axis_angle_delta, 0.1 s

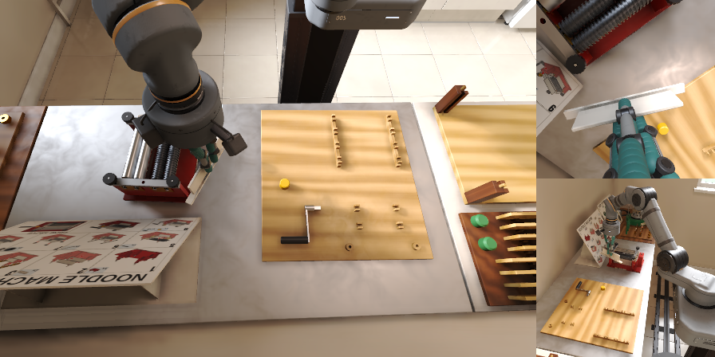R 533 -343 166, 0 -2 -100, -100 -7 0, 12. Base. Camera 763 -239 632, -37 3 -93, 4 100 2

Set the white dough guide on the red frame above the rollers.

position: -2.3 -4.9 0.4; rotation: -0.05 0.04 1.00 7.6; gripper: 0.7
base: 0.0 0.0 0.0
